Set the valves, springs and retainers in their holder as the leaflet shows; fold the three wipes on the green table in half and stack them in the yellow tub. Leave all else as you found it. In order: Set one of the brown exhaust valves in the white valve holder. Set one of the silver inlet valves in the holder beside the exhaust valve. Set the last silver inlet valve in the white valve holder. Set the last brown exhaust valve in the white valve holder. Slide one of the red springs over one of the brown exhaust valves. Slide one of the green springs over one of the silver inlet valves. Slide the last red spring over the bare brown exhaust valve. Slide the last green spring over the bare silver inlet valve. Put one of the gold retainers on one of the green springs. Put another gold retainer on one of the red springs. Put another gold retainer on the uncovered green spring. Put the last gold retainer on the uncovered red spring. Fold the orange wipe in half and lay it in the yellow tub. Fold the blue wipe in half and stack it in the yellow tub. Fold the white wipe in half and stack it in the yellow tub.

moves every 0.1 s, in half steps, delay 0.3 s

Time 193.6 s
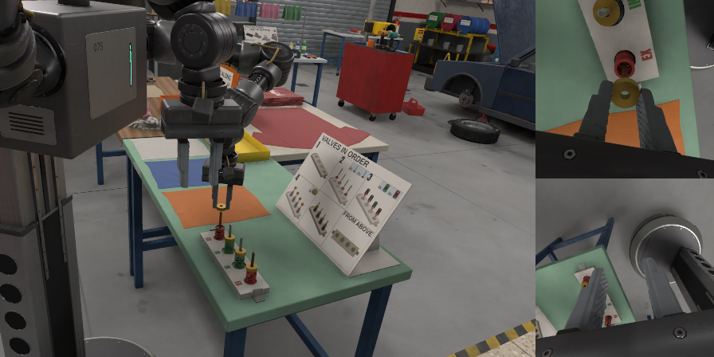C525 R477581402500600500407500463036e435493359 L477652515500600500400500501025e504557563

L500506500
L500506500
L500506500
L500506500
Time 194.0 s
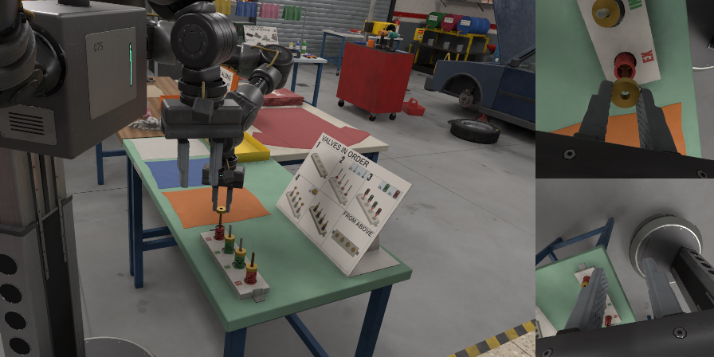C525 R477581402500600500407500463036e435493359 L478654515500600500400500501025e504559563

L500504500
L500506500
L500508500
L500510500
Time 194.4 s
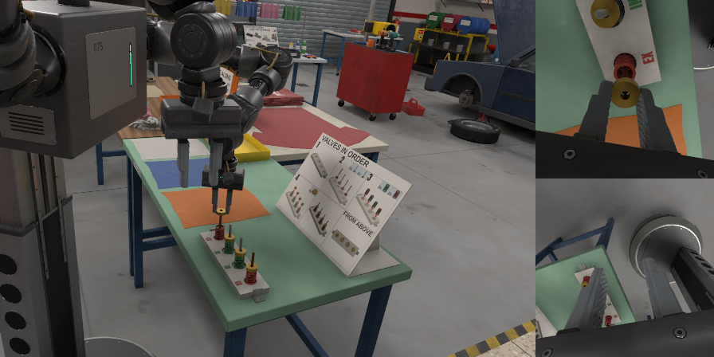C525 R477581402500600500407500463036e435493359 L478655515500600500400500501025e504560563

L500510500e499504496
L498512500e500506498
L500512500e499504496
L500512500e498510500
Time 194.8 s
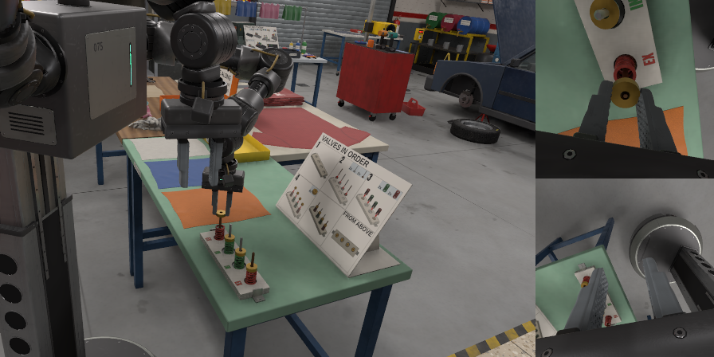C525 R477581402500600500407500463036e435493359 L478657515500600500400500501025e503562563

L500510500e498510500
L498512502
L500512502
L500512500
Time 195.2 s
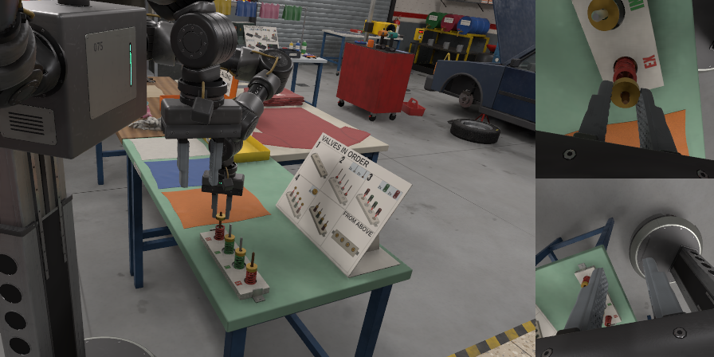C525 R477581402500600500407500463036e435493359 L478660515500600500400500501025e503563563

L500510500
L500512500
L500510500
L500508500
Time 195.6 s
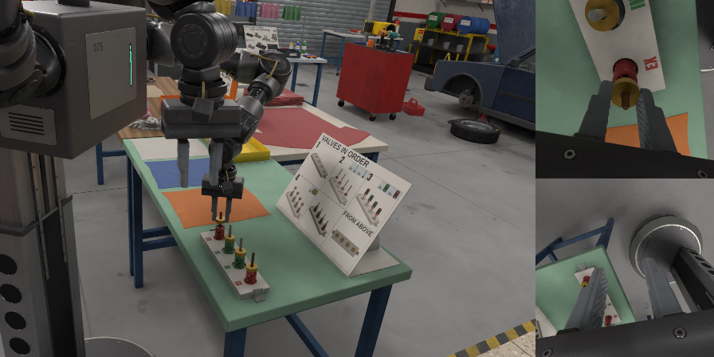C525 R477581402500600500407500463036e435493359 L478662515500600500400500501025e503565563

L500506500
L498506500
L498506500
L500504500
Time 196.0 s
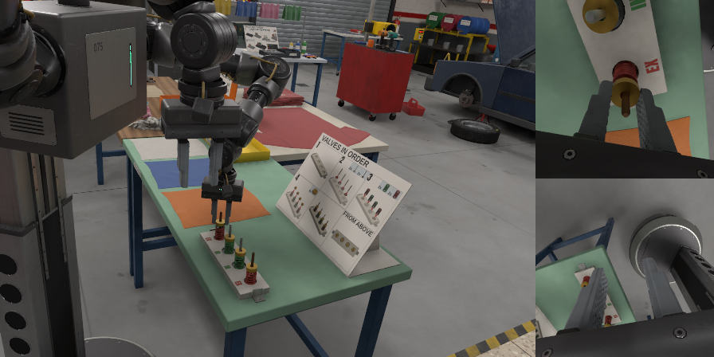C525 R477581402500600500407500463036e435493359 L478664515500600500400500501025e502567563

hold
L500502500
hold
L500502500
